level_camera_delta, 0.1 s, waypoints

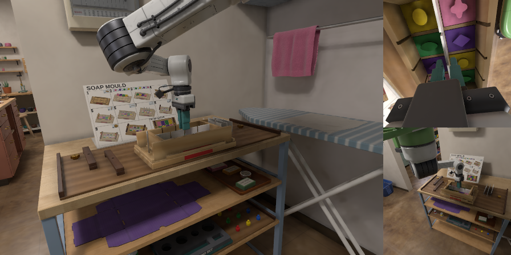R -39 217 831, 0 100 0, 52 0 -85, 15. Base. Camera 1162, -1 26 97, 100 5 0

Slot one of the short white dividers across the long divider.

R530460540500466500504 B500500500
